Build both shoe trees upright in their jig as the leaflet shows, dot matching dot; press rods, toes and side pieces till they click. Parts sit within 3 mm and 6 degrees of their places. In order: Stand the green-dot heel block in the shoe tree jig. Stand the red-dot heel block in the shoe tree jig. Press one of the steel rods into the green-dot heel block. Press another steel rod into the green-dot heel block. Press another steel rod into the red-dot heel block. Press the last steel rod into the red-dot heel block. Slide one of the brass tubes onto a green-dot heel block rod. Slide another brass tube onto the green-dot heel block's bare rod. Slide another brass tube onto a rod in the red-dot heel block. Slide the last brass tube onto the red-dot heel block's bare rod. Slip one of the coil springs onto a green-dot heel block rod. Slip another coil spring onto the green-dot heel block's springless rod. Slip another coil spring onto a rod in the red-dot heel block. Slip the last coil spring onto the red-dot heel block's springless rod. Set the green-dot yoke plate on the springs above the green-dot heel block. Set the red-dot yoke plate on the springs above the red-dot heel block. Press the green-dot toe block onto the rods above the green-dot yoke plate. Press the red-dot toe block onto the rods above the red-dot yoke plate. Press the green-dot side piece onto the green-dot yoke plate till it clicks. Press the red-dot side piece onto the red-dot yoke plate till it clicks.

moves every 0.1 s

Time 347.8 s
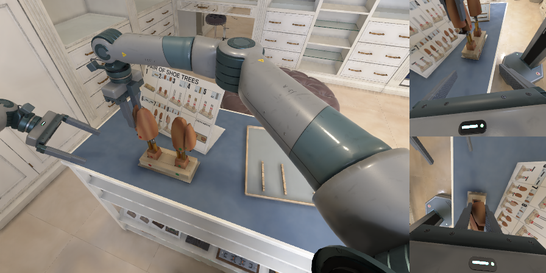C546 R439617384500600500539500592034e520549356 L397636372579562501502500400128e369574291 E481546

R505504499
R503505499
R502505499
R502505499
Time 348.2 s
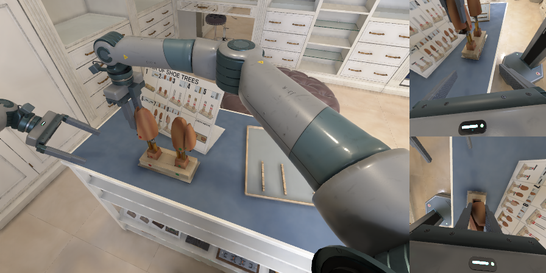C546 R440619384501600499539500592034e520550356 L397636372579562501502500400128e369574291 E481546

R502505499
R502506498
R501506498500499500500
R501506498
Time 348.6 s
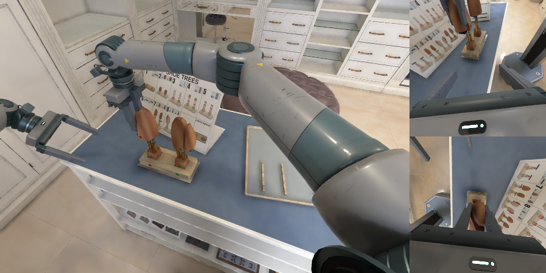C546 R440622384501600499539500592034e521552356 L397636372579562501502500400128e369574291 E481546

R500505498
R501505498
R501505498
R502506498
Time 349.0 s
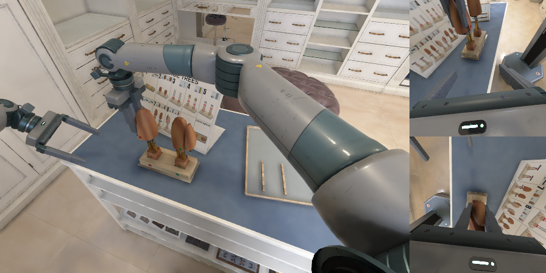C546 R440623384501600500538500592034e520553356 L397636372579562501502500400128e369574291 E481546

R502508499
R502508499
hold
hold
